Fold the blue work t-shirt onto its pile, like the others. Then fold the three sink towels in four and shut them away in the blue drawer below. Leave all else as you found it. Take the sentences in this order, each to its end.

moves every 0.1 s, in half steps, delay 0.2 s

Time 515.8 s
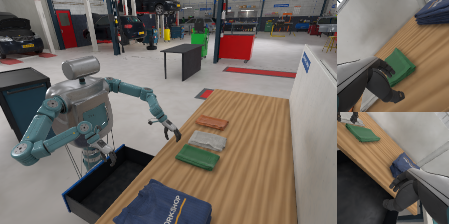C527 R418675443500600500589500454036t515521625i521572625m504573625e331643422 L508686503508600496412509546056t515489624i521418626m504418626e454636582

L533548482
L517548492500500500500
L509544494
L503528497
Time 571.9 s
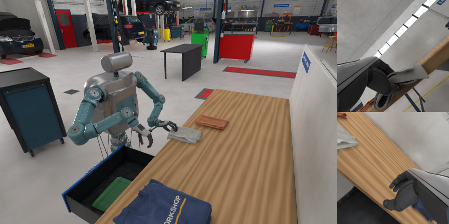C527 R463675481500600500588500453036t515521625i521572625m504573625e376643461 L508705561573557463449582526017t515468625i521437626m505434626e475677654

Lt500498499i500503499
Lm500506499
Lm500507499
hold
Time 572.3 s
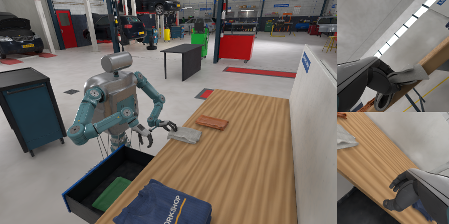C527 R463675481500600500588500453036t515521625i521572625m504573625e376643461 L508705561573557463449582526015t515469625i521439626m504438626e475677654

Lt500490497i499508498m500504498
Lt502475491i499517494m500508495
Lt504463483i498525489m500513493
Lt505462481i498525488m500514493
hold
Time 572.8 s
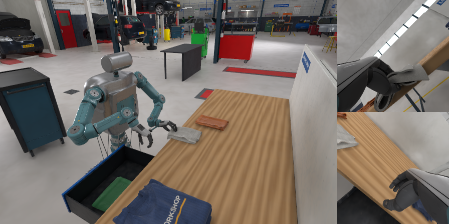C527 R463675481500600500588500453036t515521625i521572625m504573625e376643461 L508705561573557463449582526009t515465624i521442626m504440625e475677654

hold
hold
Li497525488
Lm502514494
L501500501t505466482
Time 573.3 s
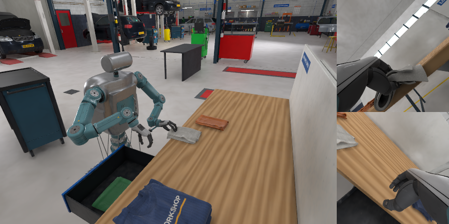C527 R463675481500600500588500453036t515521625i521572625m504573625e376643461 L508704561573557463449582526006t515462623i522442625m503441625e475677654

L503484500503502506500
L507466499504502510500e520482506
L511444495507500513500t505465482e528474506
L516432493508500517500i499525488e530472502
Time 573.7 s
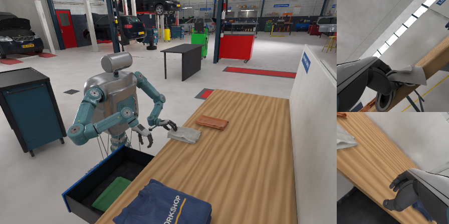C527 R463675481500600500588500453036t515521625i521572625m504573625e376643461 L509701561571560463447580528005t515462623i521443625m505442625e477676655

L520428489508500517500e531470498
L524430488508500517500m500514493e533470491
L527432485510500516500i499525487e534468484
L530434485510500516500e536466479
